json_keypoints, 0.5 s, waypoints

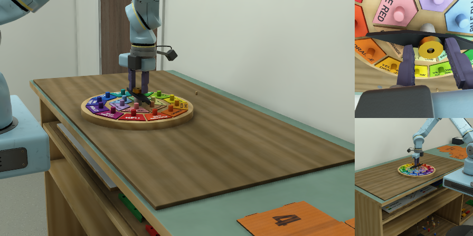R 493 123 841, 1 0 -100, -32 95 0, 38. Base. Camera 3 -894 1126, 48 82 -31, 87 -50 4
{"arm": {"points": [491.6, 123.1, 960.6, 502.1, 95.4, 840.7, 483.5, 150.3, 840.4]}, "base": [0.0, 0.0, 0.000]}

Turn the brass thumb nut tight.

{"arm": {"points": [493.3, 128.2, 960.8, 499.7, 119.7, 840.8, 489.6, 137.0, 840.7]}, "base": [0.0, 0.2, 0.000]}
